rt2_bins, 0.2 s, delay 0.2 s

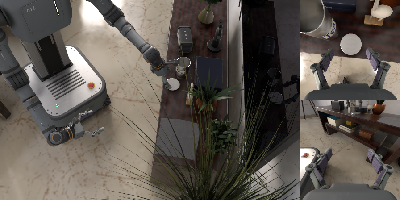R 444 -10 420, 4 96 -28, 100 -4 0, 100. L 494 416 478, 28 35 -89, 79 -62 0, 92. Camera 1077 -235 1810, -36 32 -88, 61 79 4

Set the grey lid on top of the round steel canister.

0 128 128 128 128 128 128 14 128 128 128 128 128 128 33
